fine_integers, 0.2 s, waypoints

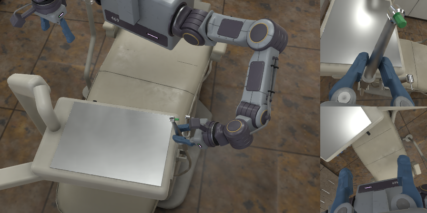R 366 -38 1201, 0 0 -100, 0 -100 0, 72. L 370 347 999, 19 -84 -51, -98 -22 -1, 16. Base. Camera 780 551 1880, -44 -29 -85, -52 85 -2
36558,-3831,120111,31412,7,5,7200,37008,34672,99874,17884,-14445,10286,1624,0,0,0

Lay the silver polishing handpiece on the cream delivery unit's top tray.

36573,-3843,120122,31419,8,7,7200,37863,31759,100583,19398,-15788,8453,48,-20,-18,2
